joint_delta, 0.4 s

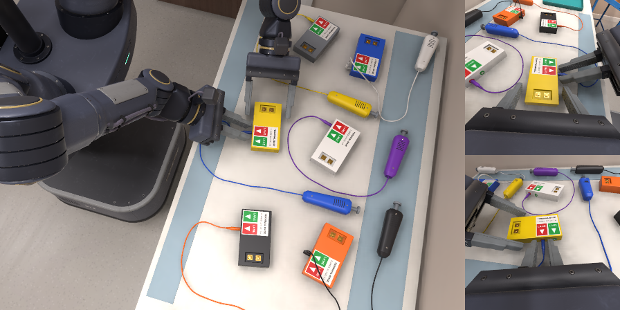R joints 9 45 30 127 35 -50 124, 517 -74 816, 79 15 -59, 19 -98 0, 20. L joints -3 50 3 89 47 39 67, 555 -17 820, 14 -77 -62, -98 -18 0, 77. Torso joints 410. Base. Camera 589 -433 1626, -9 34 -94, 96 28 1

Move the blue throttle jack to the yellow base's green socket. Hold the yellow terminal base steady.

R500499500500501502499480 L499499500502501498502460
